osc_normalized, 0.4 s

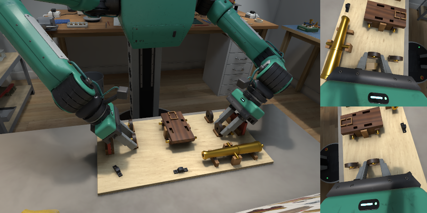R 602 -220 32, 4 60 -80, 100 -6 0, 37. L 620 69 31, -4 -61 -79, -100 6 0, 37. Base. Camera 1054 -293 462, -78 27 -57, 30 95 5

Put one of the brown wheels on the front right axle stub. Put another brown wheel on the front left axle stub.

[0.020, 0.035, 0.125, 0.000, 0.000, 0.000, 0.51, 0.012, -0.035, 0.126, 0.000, 0.000, 0.000, 0.51, 0.000, 0.000, 0.000]
